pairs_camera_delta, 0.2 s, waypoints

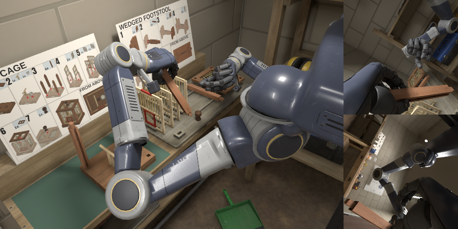R 110 -97 884, -92 29 -26, 36 34 -87, 25, tips 15 28 123, 24 67 124, 6 69 125, -10 40 65, -21 39 59. L -14 -111 835, 13 38 92, -73 66 -17, 16, tips 15 -31 124, 21 -62 125, 4 -62 125, -13 -56 122, -28 -59 110. Base. Camera 751, -5 -79 -61

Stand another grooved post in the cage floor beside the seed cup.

R: position x=-7 y=+5 z=+7 rotation rx=+0.0 ry=+0.4 rz=+0.1 grip=-2 thumb thumb_x=+0 thumb_y=+3 thumb_z=+0 index index_x=+0 index_y=+0 index_z=+1 middle middle_x=+0 middle_y=-2 middle_z=-1 ring ring_x=+0 ring_y=+0 ring_z=-1 little little_x=+0 little_y=+0 little_z=-2 | L: position x=-37 y=+29 z=+3 rotation rx=-2.3 ry=-12.7 rz=+5.1 grip=-14 thumb thumb_x=+2 thumb_y=-21 thumb_z=-8 index index_x=-1 index_y=+12 index_z=-4 middle middle_x=+1 middle_y=+7 middle_z=-2 ring ring_x=+0 ring_y=+0 ring_z=+0 little little_x=+0 little_y=+0 little_z=+0 | base forward=+0 left=+0 turn_left=+0.0
